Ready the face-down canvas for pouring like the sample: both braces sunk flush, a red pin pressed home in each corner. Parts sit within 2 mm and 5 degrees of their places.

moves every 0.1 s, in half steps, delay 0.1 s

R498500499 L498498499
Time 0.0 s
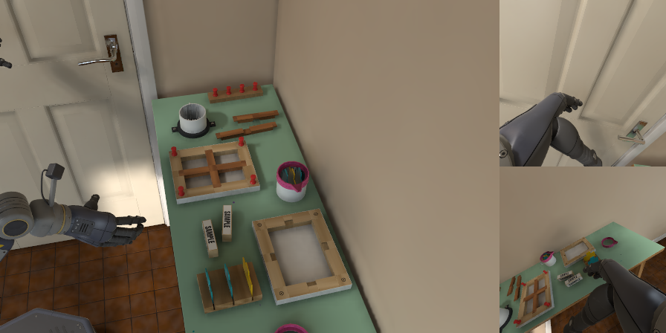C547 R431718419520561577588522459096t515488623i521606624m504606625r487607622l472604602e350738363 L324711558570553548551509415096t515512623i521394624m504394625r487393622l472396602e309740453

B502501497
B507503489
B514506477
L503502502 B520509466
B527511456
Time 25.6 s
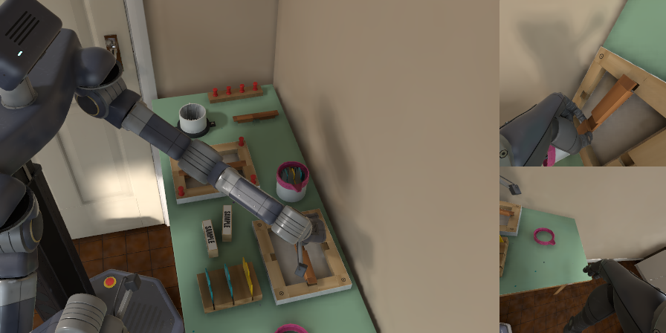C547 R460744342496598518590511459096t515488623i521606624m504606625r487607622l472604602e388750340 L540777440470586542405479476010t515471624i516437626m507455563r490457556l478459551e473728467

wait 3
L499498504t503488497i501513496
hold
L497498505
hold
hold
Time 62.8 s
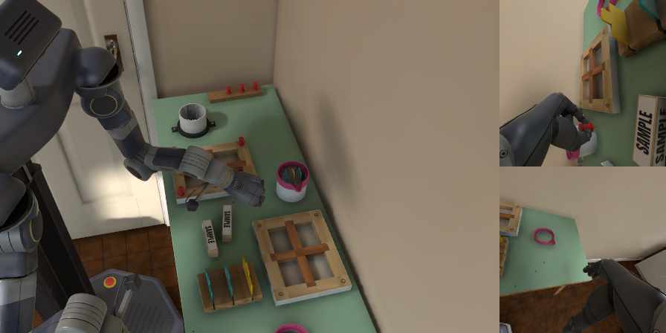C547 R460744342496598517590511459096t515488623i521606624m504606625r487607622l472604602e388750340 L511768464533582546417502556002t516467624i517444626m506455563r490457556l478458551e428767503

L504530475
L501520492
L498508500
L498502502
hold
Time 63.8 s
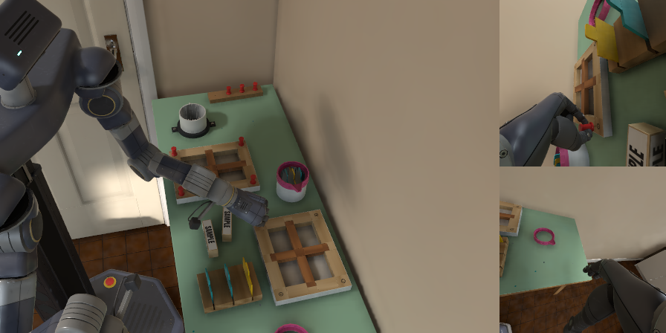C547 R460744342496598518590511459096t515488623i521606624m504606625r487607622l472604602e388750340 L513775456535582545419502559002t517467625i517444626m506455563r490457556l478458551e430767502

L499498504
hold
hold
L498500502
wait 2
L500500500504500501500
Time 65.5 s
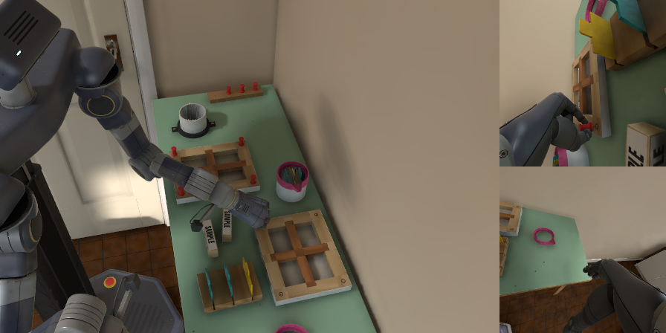C547 R460744342496598518590511459096t515488623i521606624m504606625r487607622l472604602e388750340 L514777456534581547419500559002t515466624i517444626m506455563r490457556l478458551e431766502

L496494503t503488497
L496484503
L498484502
hold
hold
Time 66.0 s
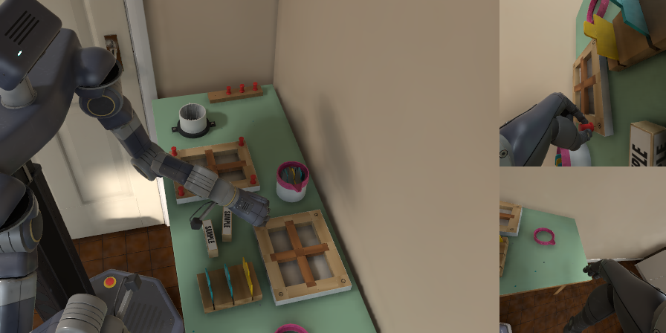C547 R460744342496598518590511459096t515488623i521606624m504606625r487607622l472604602e388750340 L513775456534582547419499559002t516466625i517444626m506455563r490457556l478458551e432766502

hold
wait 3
L496502501499500496500
L494504501497500492500
L496506501
L498506502
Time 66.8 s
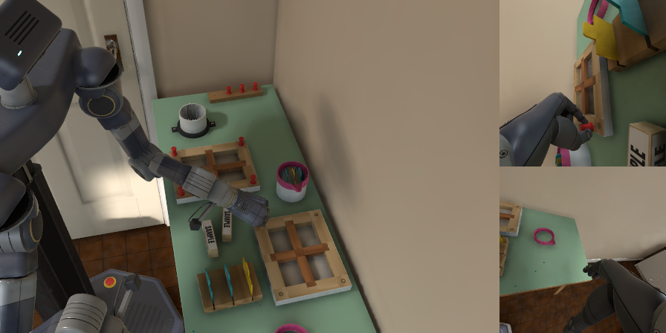C547 R460744342496598518590511459096t515488623i521606624m504606625r487607622l472604602e388750340 L513775456536581546419502559002t516466625i517444626m506455563r490457556l478458551e429767502

L500508502
L501506504
L498506502
L498506502
L498504500
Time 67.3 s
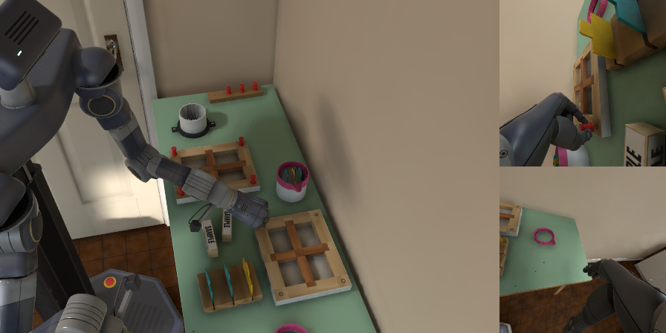C547 R460744342496598518590511459096t515488623i521606624m504606625r487607622l472604602e388750340 L513777456536581546419503559002t516466625i517444626m506455563r490457556l478458551e428767502

hold
hold
hold
L498508502t503484494i502517493
L498516502t503483494i502518493
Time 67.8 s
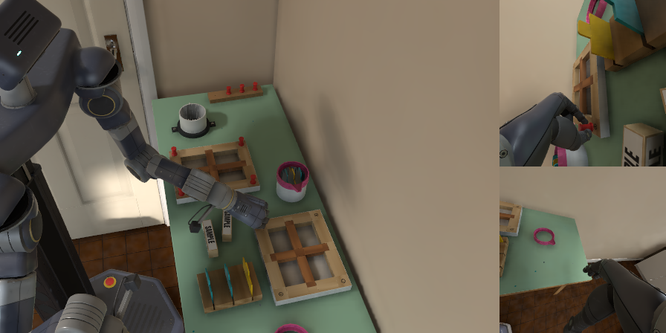C547 R460744342496598518590511459096t515488623i521606624m504606625r487607622l472604602e388750340 L513777456536581546419503559002t515466625i517444626m506455563r490457556l478458551e427767502

L498520502500500502500t504483494e495500505
L498524502501500504500
L499526504
L497532505499500506500
L497536507t504484495
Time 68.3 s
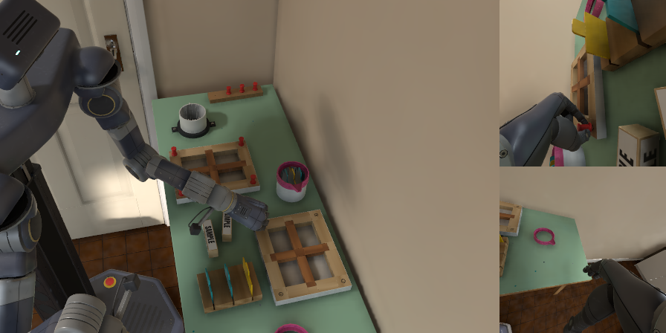C547 R460744342496598518590511459096t515488623i521606624m504606625r487607622l472604602e388750340 L513780456537581546420503559001t513465624i516443626m506455563r490457556l478458551e426767502

L497540507501498508500
hold
L499534508
L499534508499500508500
hold
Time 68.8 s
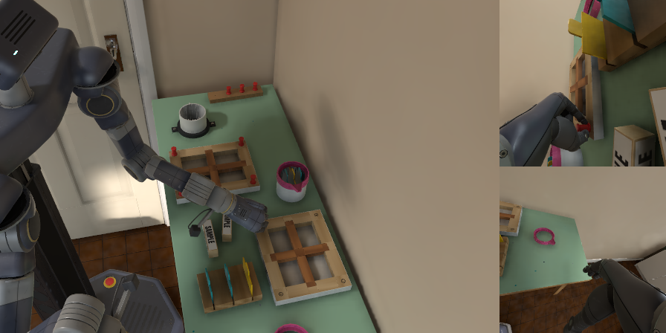C547 R460744342496598518590511459096t515488623i521606624m504606625r487607622l472604602e388750340 L513781456536581546419503559001t510465624i516444626m506455563r490457556l478458551e426767502

hold
L499524508501498506500
L499512506501498504500
L501500506500500502500
L501492506502500500500
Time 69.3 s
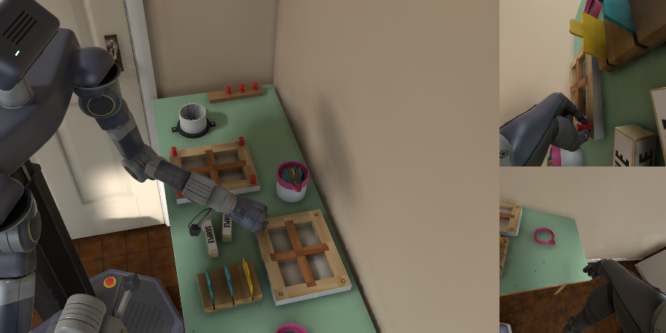C547 R460745342496598518590511459096t515488623i521606624m504606625r487607622l472604602e388750340 L513780456536581545419503559001t511465624i516444626m506455563r490457556l478458551e426768502

L501492506
L498494502500500498500
Lt503483494
hold
hold
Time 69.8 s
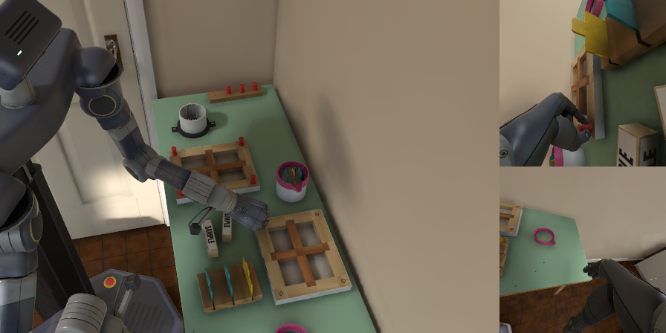C547 R460744342496598518590511459096t515488623i521606624m504606625r487607622l472604602e388750340 L513779456537581546419503559001t513466624i516444626m506455563r490457556l478458551e426767502

L498502502t502485495i503516494
L498506502t501489497i502512496
Lt501496499i501504499
Lt501501500i500499500
Lt501502500i500498500
Lt500503500i499497500
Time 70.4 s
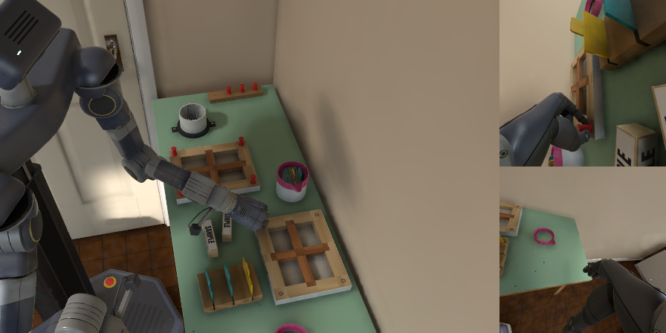C547 R460744342496598518590511459096t515488623i521606624m504606625r487607622l472604602e388750340 L513780456537581546420503559004t512468624i516442626m506455563r490457556l478458551e425768502

Lt500504500i499496500
Lt502507500i499490499m500501505r500500503l501502502
Lt502504500i499493499m500501504r500501504l501502505
Lt502501500m500501507r500502507l500501504
Lm500500504r500501504l500501503
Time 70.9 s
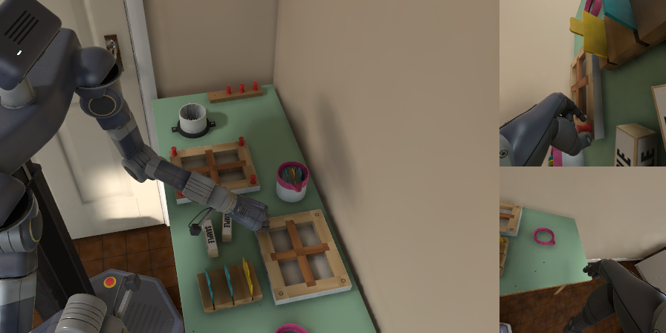C547 R460744342496598518590511459096t515488623i521606624m504606625r487607622l472604602e388750340 L513780456537581546420503559014t514474624i515434625m506456567r490458559l479460554e425768502

L498496502m500499504r500499503l500500502
L498478502i500501500m500499503r500500502
L499460506t500502500i500499500m500500502r500500502l501500502
L493458535500496500500m500500502
L489462569500492500500t501502500m500500502r500500502l500500502
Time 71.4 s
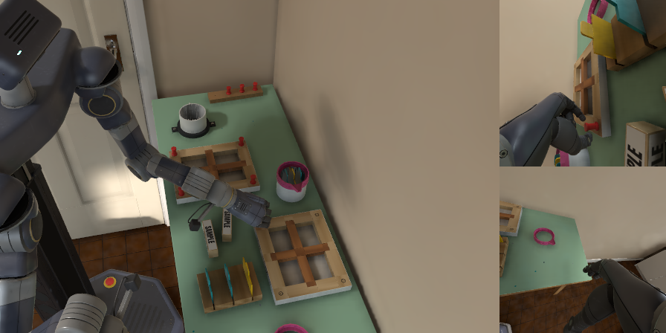C547 R460744342496598518590511459096t515488623i521606624m504606625r487607622l472604602e388750340 L513775457537581546419503559014t514473624i515432625m506456572r490459564l479461558e428767502

L484468592500490502500r500501501l500500502
L482474602500488502500r500501501
L482480606500488500500
L484482606500488500500
L484484606500488500500
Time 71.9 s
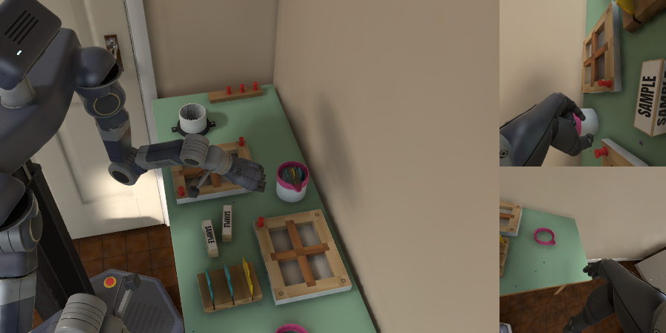C547 R460744342496598518590511459096t515488623i521606624m504606625r487607622l472604602e388750340 L509767483531581549414503551016t515475624i515431625m506456574r490460566l478461560e416769500

L482486606500488502500
L482488606500488502500
L482488606500488500500
L482490606500488500500
L483492608500488500500
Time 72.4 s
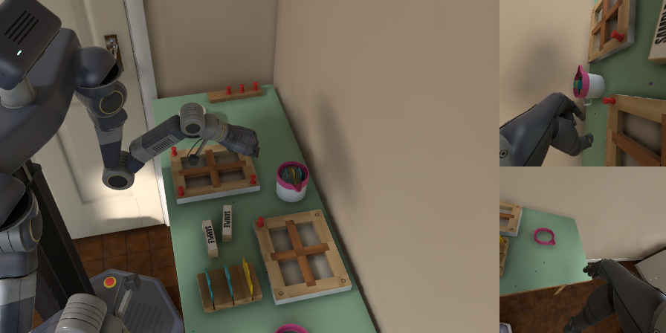C547 R460744342496598518590511459096t515488623i521606624m504606625r487607622l472604602e388750340 L504764516524582552408502540016t515475624i515431625m506456574r490460566l478461560e410769496

L483492608500488502500
L482494606500488502500
L482496606500488500500e515498532
L482496606500488500500
L482498606500488502500
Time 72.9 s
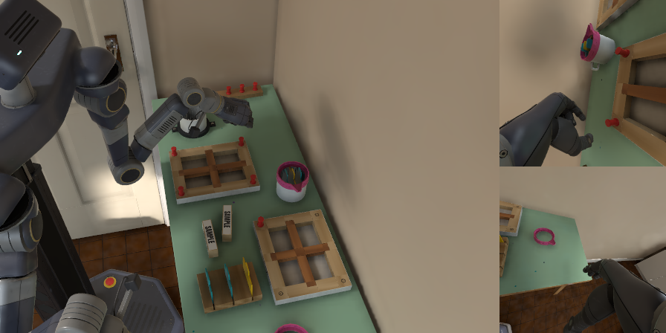C547 R460744342496598518590511459096t515488623i521606624m504606625r487607622l472604602e388750340 L499762542518582554405501530016t515475624i515431625m506456574r490460566l478461560e413769500

L482500606500488500500
L482500606500488500500
L482502606500488500500
L480506606500488500500
L480508606500488500500
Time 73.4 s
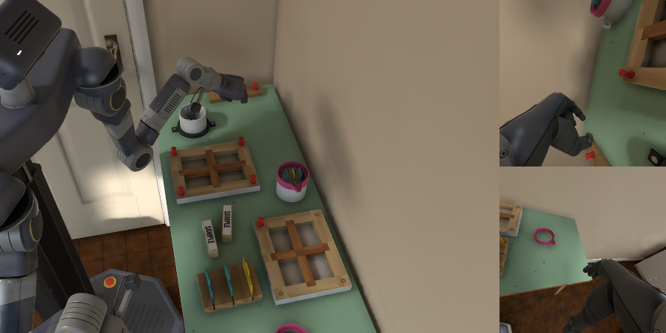C547 R460744342496598517590511459096t515488623i521606624m504606625r487607622l472604602e388750340 L495763572512583555402501519016t515475624i515431625m506456574r490460566l478461560e418767512

L482512604502488502500e506482548
L482516602502488502500
L483524598500490500500
L485530587500490500500
L489532558
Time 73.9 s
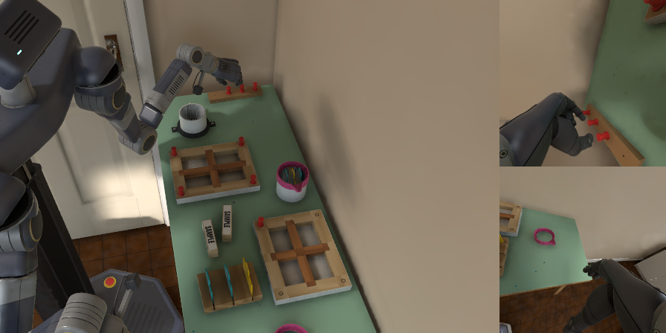C547 R460744342496598517590511459096t515488623i521606624m504606625r487607622l472604602e388750340 L490768600505583556400500509016t515475624i515431625m506456574r490460566l478461560e420762524

L494530527502496500500
L497518509
L498506500
L498502498
hold
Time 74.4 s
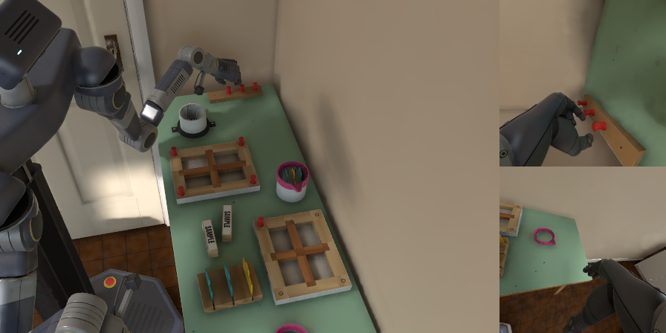C547 R460744342496598517590511459096t515488623i521606624m504606625r487607622l472604602e388750340 L489773606503582557400500506016t515475624i515431625m506456574r490460566l478461560e420761526

hold
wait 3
L498498498
L497498496
hold
hold
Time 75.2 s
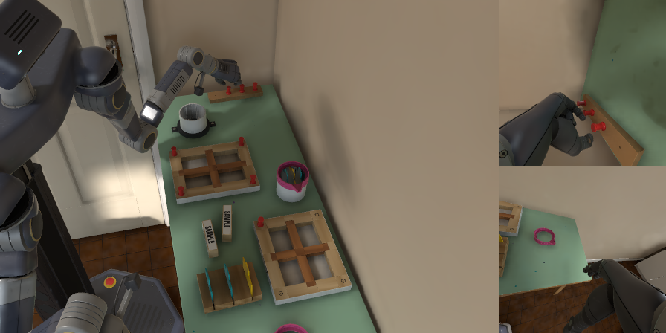C547 R460744342496598517590511459096t515488623i521606624m504606625r487607622l472604602e388750340 L489774606503582557400500506016t515475624i515431625m506456574r490460566l478461560e420761526

hold
L496514501
L494530499500500498500
L494534499
L496530499
L498518500
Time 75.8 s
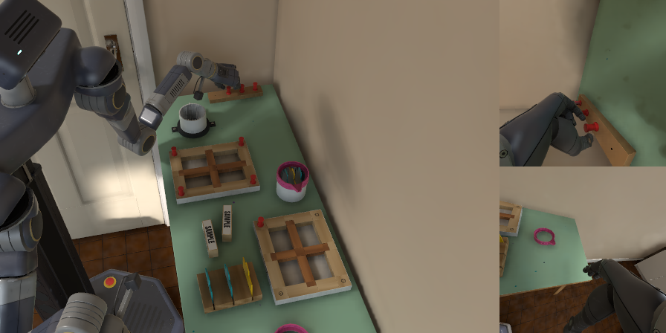C547 R460744342496598517590511459096t515488623i521606624m504606625r487607622l472604602e388750340 L488779605504582557400500506016t515475624i515431625m506456574r490460566l478461560e419763523

hold
hold
Lt500496500i500504500
Li500505500
Lt500496500i501505500
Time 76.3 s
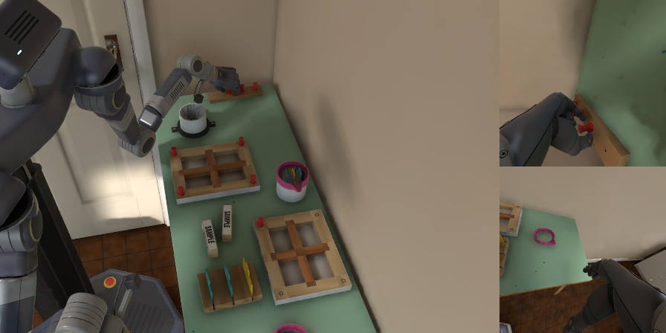C547 R460744342496598517590511459096t515488623i521606624m504606625r487607622l472604602e388750340 L488781606504582557400500506013t515473624i515433625m506456574r490460566l478461560e419763522

Lt500496500i501505500
Li501505500
Lt500497500i500505500
Lt499496500i500505500
Li500505500
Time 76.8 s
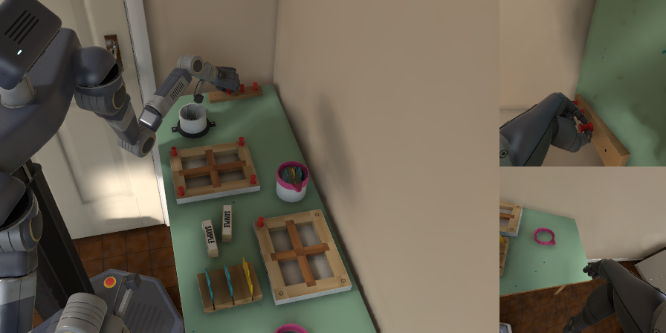C547 R460744342496598517590511459096t515488623i521606624m504606625r487607622l472604602e388750340 L488781605504582557400500506004t515468624i516441626m506456574r490460566l478461560e419763522

Lt499500500i500503500
Lt501496499i501505498l500500499
Lt502491497i502509496m500500497r500500497l501500497
Lt502488496i502511496
L498496500i501510496m500500497r500500497
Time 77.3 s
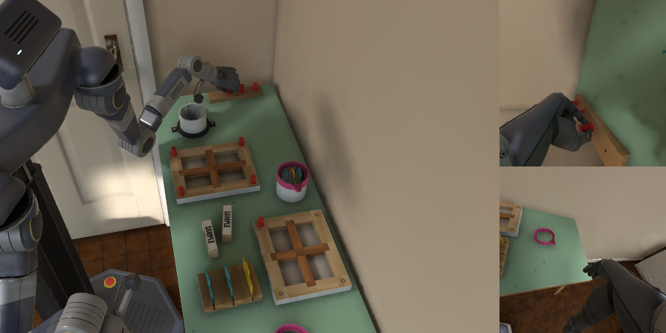C547 R460744342496598517590511459096t515488623i521606624m504606625r487607622l472604602e388750340 L488781605504582557400500506002t515467624i516444625m506456572r490460564l479461558e419763522

L498480498t501489497m500500497r500500497l501500498
L499460496i502511496m500500497l501500498
L508450476500502500500m500500497r500500497l500500498
L521448452500506500500m500500497r500500497l500500498
L530450433500508500500
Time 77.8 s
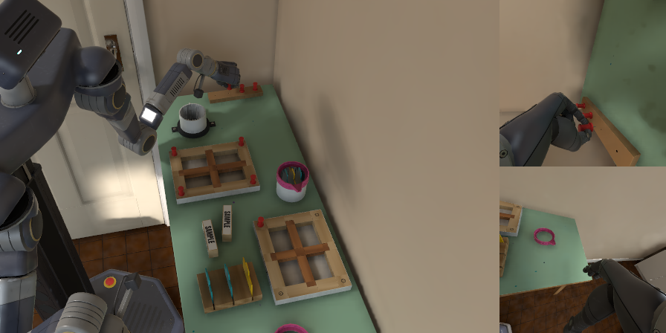C547 R460744342496598517590511459096t515488623i521606624m504606625r487607622l472604602e388750340 L490773602504582557400500507002t515466624i516444625m507456568r490460560l479461555e420762524

L536454421500508500500m500500497r500499497l500499498
L539458415500508500500
L539460413498508498500m500500497l500499498
L539464413498508498500e508500497
L539468413500508500500m500499498r500499499l500499499
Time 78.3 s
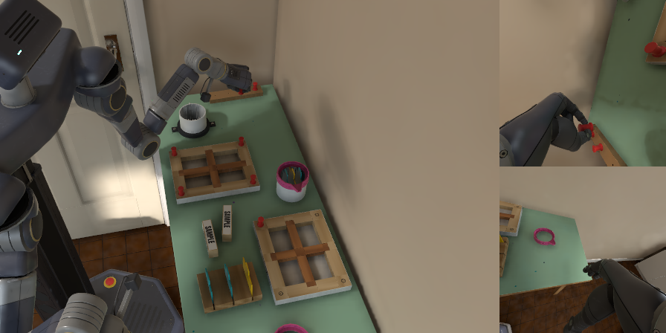C547 R460744342496598517590511459096t515488623i521606624m504606625r487607622l472604602e388750340 L501761579509583556401501515002t515466624i516444625m507456564r490459557l478460552e423763521

L539468413500508500500
L541470411500508500500
L541474411500508500500r499498499
L541476411498508498500
L541476411498510498500
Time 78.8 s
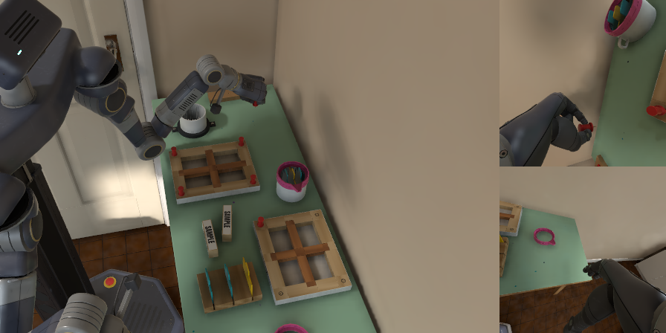C547 R460744342496598517590511459096t515488623i521606624m504606625r487607622l472604602e388750340 L512753554513582555403501522002t515466624i516444625m507455562r490457556l478459551e427763520

L541478411500510500500
L541482411500508500500
L541484411500508498500
L540488409500508498500
L540490409500508500500e544482497
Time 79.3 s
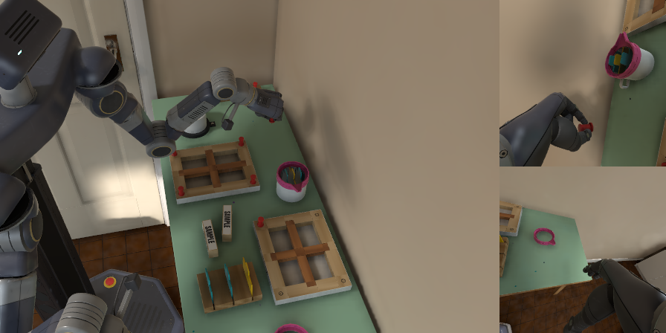C547 R460744342496598517590511459096t515488623i521606624m504606625r487607622l472604602e388750340 L524748529519582553405502530002t515466624i516444625m507455562r490457556l478459551e437760519

L542494408498510500500e546480495
L542496408498510498500t502489497i501510497e544482487
L542500408500508498500e544482481
L541504411500508498500
L540510409500510498500
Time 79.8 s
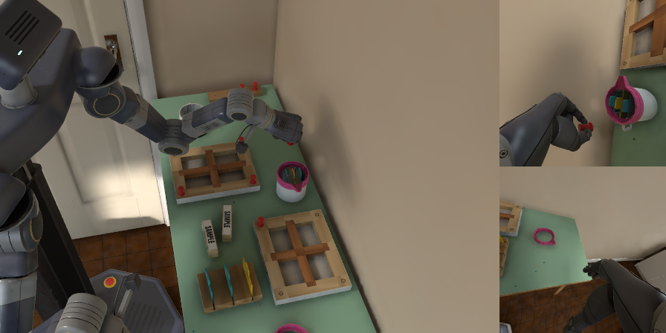C547 R460744342496598517590511459096t515488623i521606624m504606625r487607622l472604602e388750340 L537747503523583552407502538002t516466624i516443626m507455562r490457556l478459551e449755516

L541518411500508498500
L539526413498508498500
L537534415498510500500
L536546421500510500500
L533556428500508498500
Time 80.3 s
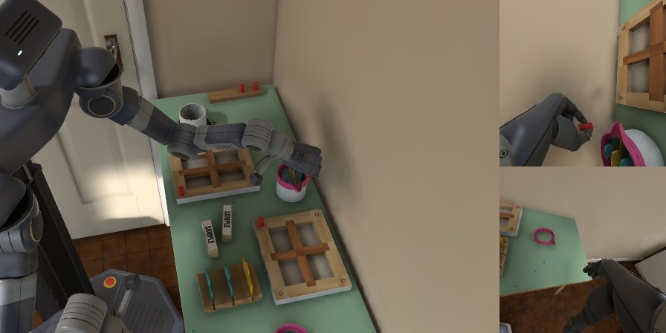C547 R460744342496598517590511459096t515488623i521606624m504606625r487607622l472604602e388750340 L548755479527583549411502545002t516466624i516443626m507455562r490457556l478459551e459751508

L527566441500508498500
L519570456500508498500
L510560476
L503544491
L500524498498502500500
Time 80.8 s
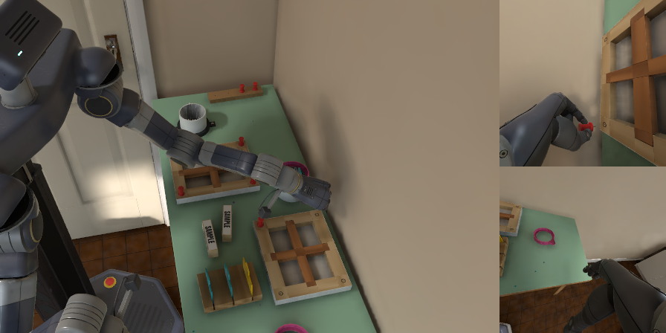C547 R460744342496598518590511459096t515488623i521606624m504606625r487607622l472604602e388750340 L555772466530582548413502550002t516466624i516443626m507455562r490457556l478459551e459752501

L498508500
hold
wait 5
L498498502
L499498504
hold
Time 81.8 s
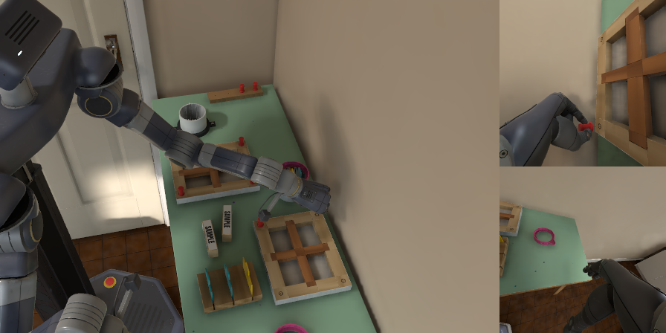C547 R460744342496598518590511459096t515488623i521606624m504606625r487607622l472604602e388750340 L555774466530583547414503551002t516466624i516443626m507455562r490457556l478459551e458753501

hold
hold
L496504501502500498500e501498506
L496510501
L498510502
